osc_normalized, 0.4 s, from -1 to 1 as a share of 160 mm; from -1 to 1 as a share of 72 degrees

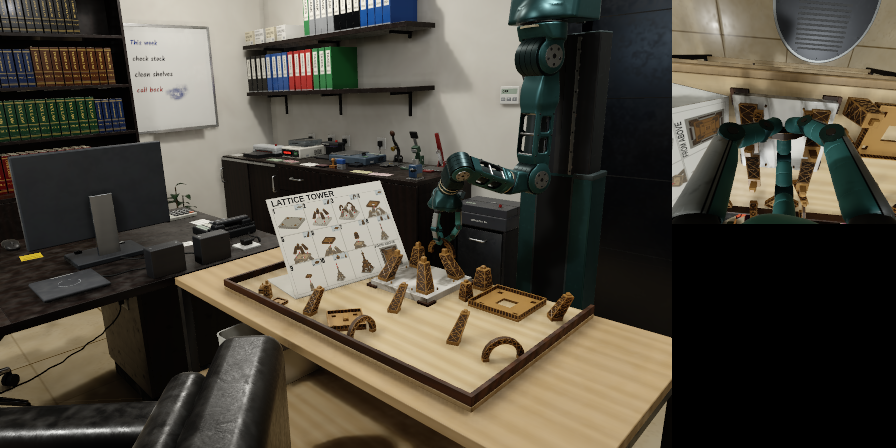R 306 -158 130, 2 -4 -100, 43 90 -3, 9, tips 0 -11 151, 9 5 152, -14 8 153. Base. Camera 1526 736 594, -64 -72 -26, -74 67 -4

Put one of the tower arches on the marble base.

[0.038, -0.011, -0.149, 0.033, -0.044, -0.043, 1.00, 0.000, 0.000, 0.000, 0.000, 0.000, 0.000, 0.000, 0.000, 0.000, 0.000, 0.000, 0.000]
